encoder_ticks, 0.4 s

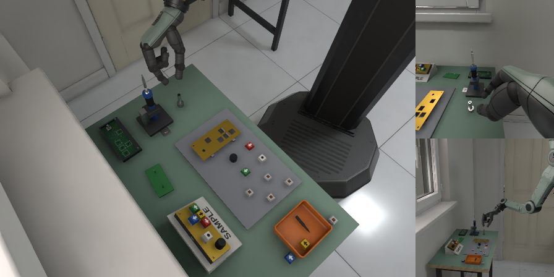R joints 69 23 67 47 -74 -29, 459 -450 876, 33 45 -83, 82 -58 1, 8, tips 19 37 149, 21 75 150, 8 53 90, -13 49 80. Torso joints 741. Camera 859 -97 1492, -41 -25 -88, -50 87 -2
2829,2306,2809,2586,1201,1718,8,19,37,149,21,75,150,8,53,90,-13,49,80,741

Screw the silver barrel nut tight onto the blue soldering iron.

2799,2285,2774,2594,1260,1696,8,19,36,149,21,76,150,8,53,90,-13,49,80,741
